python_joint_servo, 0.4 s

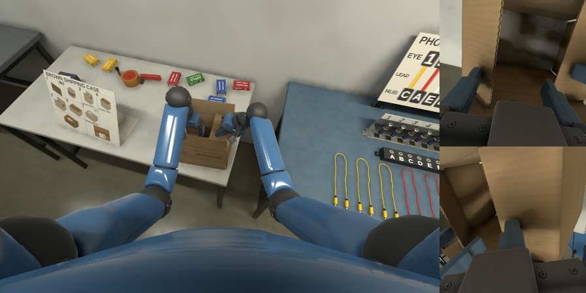R joints -11 17 84 35 -85 25, 560 6 1007, 13 61 -78, -17 -76 -62, 0. L joints -11 19 95 0 -106 -1, 556 124 1038, 13 -2 -99, -21 -98 -1, 94. Torso joints 831. Base. Head 0 61. Camera 94 1 1738, 48 0 -88, 0 -100 0
right.servo_j([-0.188, 0.295, 1.462, 0.614, -1.477, 0.431])
right.gripper.move(0.000)
left.servo_j([-0.194, 0.326, 1.666, -0.005, -1.857, -0.021])
left.gripper.move(0.094)
torso.move(0.831)
base.move(0.000, 0.000, 0.000)
head.move(0.000, 1.071)

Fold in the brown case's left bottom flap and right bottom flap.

right.servo_j([-0.204, 0.300, 1.423, 0.557, -1.470, 0.425])
left.servo_j([-0.227, 0.378, 1.509, 0.003, -1.850, 0.025])
head.move(0.002, 1.070)
